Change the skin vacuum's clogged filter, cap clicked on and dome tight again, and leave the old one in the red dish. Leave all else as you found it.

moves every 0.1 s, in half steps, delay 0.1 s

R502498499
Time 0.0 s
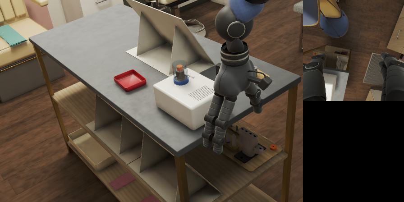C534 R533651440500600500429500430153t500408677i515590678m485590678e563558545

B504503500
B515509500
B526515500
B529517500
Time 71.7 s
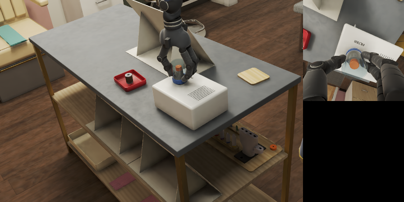C534 R500678555501600500584499445042t500468676i515532678m485531678e587569618

R499500506502592500500e503490497
R501500504501590502500e507486497
R501500504501592502500
R501500504502594500500e500518510
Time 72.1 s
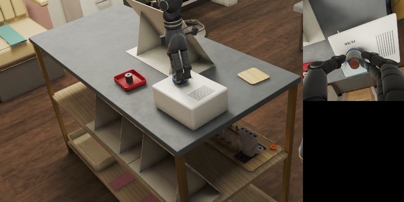C534 R501678555500600500519499402042t500468676i515532678m485531678e587569618

R501500502502594500500e501488494
R501500502502592500500e501486494
R501500502502590500500
R501500502500590498500e494522507
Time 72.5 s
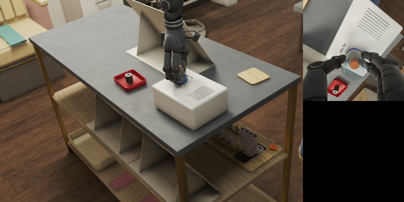C534 R501678555500600499452499412042t500468676i515532678m485531678e588569619

R502500500500590498500e498502500
R500500500502588500500e502484492
R500500500502590500500e500496498
R500500500500590498500
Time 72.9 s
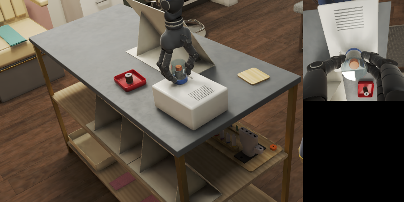C534 R501678555500600499408500461042t500467676i515531678m485530678e588570619

R500500500500594498500e494524509
R500500498500588500500
R502500499500552500500
R500500498500518500500
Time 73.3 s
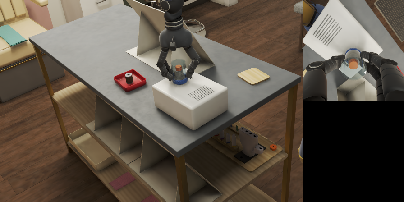C534 R501678555500600499404500527042t500466676i515530678m485529678e587573620

hold
hold
R500498498t500516496i500486496m500487497e501488494
Rt500505499i500496499m500496499e504476491
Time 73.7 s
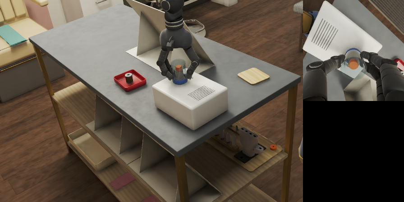C534 R501678555500600499406500534042t500466676i515530678m485529678e587574621

Rt500499500i500501500m500501500e504476491
R502498499500492500500t500498500i500502500m500502500e504480491
R502498499500458500500t500497500i500503500m500503500e504480491
R500498500500424500500t500496500i500505500m500505500
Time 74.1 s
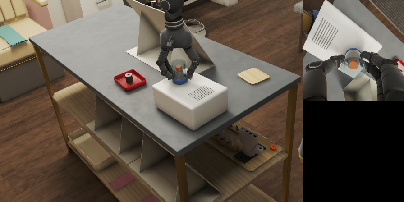C534 R501678555500600499406500534045t500464676i515531678m485531678e588568618

R498496500502408500500t500496500i500506500m500507500
R499498498502404500500t500499500i500505500e501476486
R500498498500404500500i500503500
R500498498500404500500i500501500e504474484
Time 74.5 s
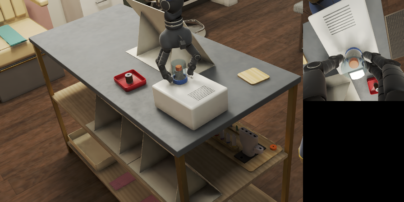C534 R501678556500600500405500469056t500460676i515538678m485538678e589563616

R499498498500406500500
R499498498500406500500
R499498498502406500500e502474482
R499498498502408500500
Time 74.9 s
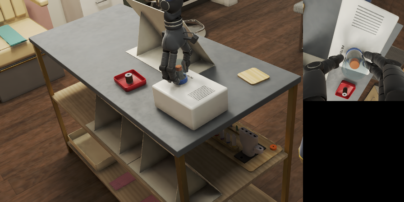C534 R501678556500600500450500413056t500460676i515539678m485539678e589558612

R499496498500414500500
R500498498500416500500
R499498498500408500500
R499498496500404500500
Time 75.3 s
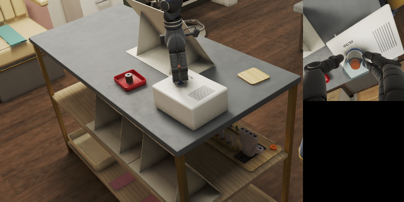C534 R501678556500600500507500400056t500460676i515539678m485539678e590552609

R499498496500402500500
R499498496502400500500
R499498496501400502500e503472476
R501498496500400500500
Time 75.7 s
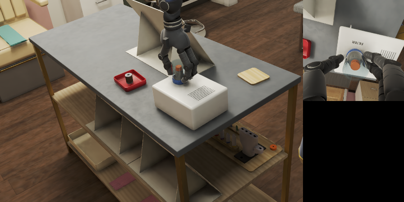C534 R500678556501600500579500438056t500460676i515539678m485539678e590547604

R501496496500400500500e502470474
R501498496500402500500
R501498496500402500500
R501500496500400500500e502474472
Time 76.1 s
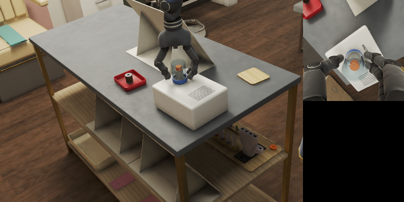C534 R500678556500600500600500510056t500460676i515539678m485539678e591540598

R501498496500400502500
R501498496500402502500e503472468
R500496498500402500500
R501496496500400500500
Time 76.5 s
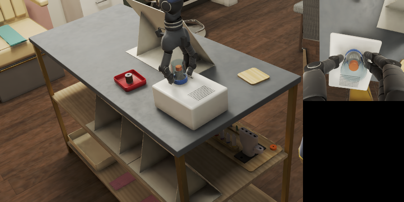C534 R500678555500600500566500575056t500460676i515539678m485539678e592533591

R501498496500400500500
R502500499500402500500e499476461
R500498498500402500500
R501496496500428500500
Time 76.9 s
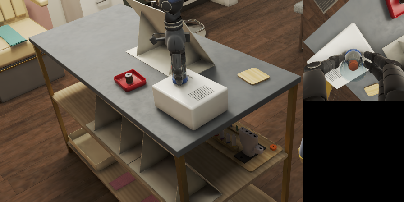C534 R501678555500600500495500600056t500460676i515539678m485539678e592527582

R501498496500466500500
hold
hold
Ri500499500m500499500
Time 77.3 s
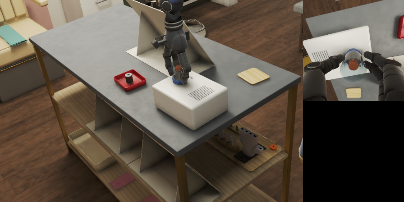C534 R501678555500600500463500593056t500460676i515539678m485539678e592525578

Rt500509500i500491500m500490500
R501496496500502500500t500502500i500498500m500498500
Rt500510498i500493499m500493499
R498498500500504500500t500517495i500489497m500489497
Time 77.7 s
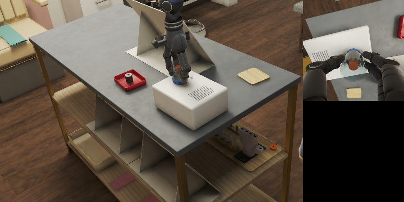C534 R501678555500600500464500593048t500464677i515534678m485533678e592525578

R498498500500510500500t500523492i500484495m500484495
R498498500500520500500t500521493i500487496
R498498500500552500500t500524492i500485496m500483495
R498496500502586500500m500484496e498522534
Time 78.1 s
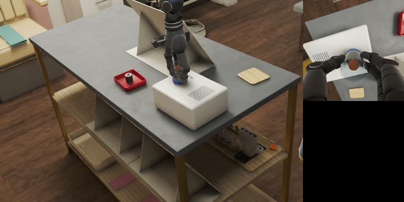C534 R501679555500600499471501596043t500466676i515531677m485531677e592526579

R498496500502602500500t500524493
R496496499500604500500
R496496499500602500500e496532542
R496498501500604500500
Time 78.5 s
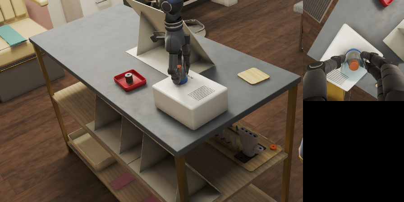C534 R501679555500600500539500592042t500467676i515531677m485531677e592531588

R496498501500602500500e496532536
R498496501502602500500
R498496501502600500500
R498498501500600500500
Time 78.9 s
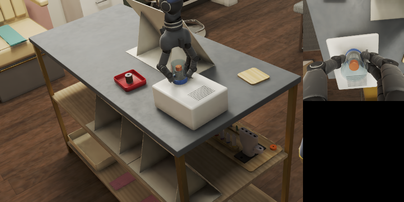C534 R501679555500600500592500539042t500467676i515531677m485532678e591537595

R498496501500600500500e497534532
R500496502500598500500t500522493i500483496m500482495
R500498502502600500500e496532528
R500498502502600500500
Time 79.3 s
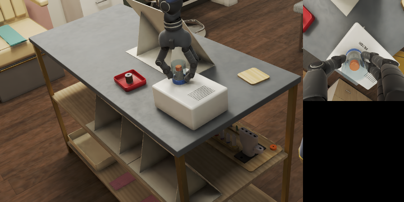C534 R500679555500600500594500466042t500468676i515532677m485532678e590545603

R500496502502600500500e494532525
R500496502500598500500
R500498500500598500500e497532524
R500498500502600500500
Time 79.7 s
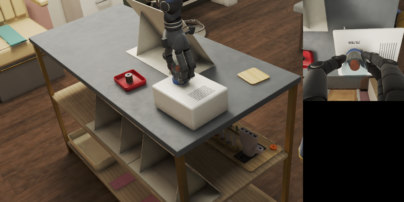C534 R501679556500600500554500416042t500468676i515532678m485533678e590552608

R500496500502600500500
R498496500500600500500e495532519
R498498500500600500500
R498496500502600500500
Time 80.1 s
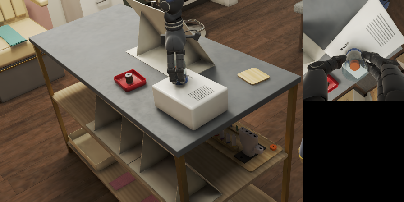C534 R501679556500600499474499404042t500468676i515533678m485533678e589558613

R498496500502598500500e494528515
R498498500500598500500
R496496499500600500500e495526513
R496496499500598500500
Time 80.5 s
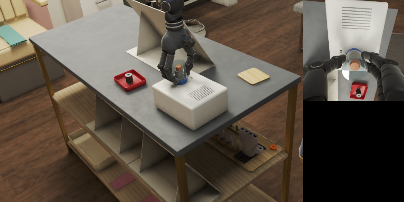C534 R501679555500600499421500439042t500468676i515532678m485532678e588565617

R496498499502598500500
R496496501500598500500e494526509
R498496501500578500500
R498496501500540500500
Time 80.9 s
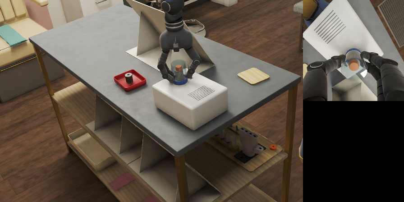C534 R501679555500600499402500518042t500466676i515531678m485531678e587570619

hold
hold
R500496500502500500500t500519494i500488496m500487496e501488494
R500494498t500507498i500495499m500495499e502478490
